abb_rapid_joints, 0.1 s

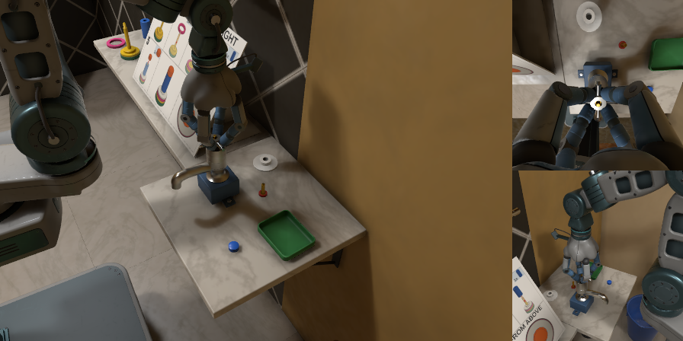R joints 19 -15 -4 129 0 56 128, 490 -72 155, 0 0 -100, -66 -75 0, 19, tips 0 -18 157, 20 0 157, 0 20 157, -18 0 157. Torso joints 503. Camera 245 -700 705, 34 63 -69, 88 -47 1
MoveAbsJ [18.5,-14.7,-4.1,128.5,0.2,55.8,127.5], vmax, fine, tool0;
g_MoveTo 19.1;
Set_thumb [0.0,-18.4,157.1];
Set_index [20.0,0.0,157.2];
Set_middle [0.0,19.8,157.0];
Set_ring [-18.1,0.0,157.2];
Set_torso [503.1];

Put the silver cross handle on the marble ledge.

MoveAbsJ [19.4,-14.4,-7.2,127.4,0.2,60.0,126.4], vmax, fine, tool0;
g_MoveTo 4.1;
Set_thumb [0.0,-8.1,151.9];
Set_index [3.2,0.0,149.5];
Set_middle [0.0,5.4,149.8];
Set_ring [-3.7,0.0,149.2];
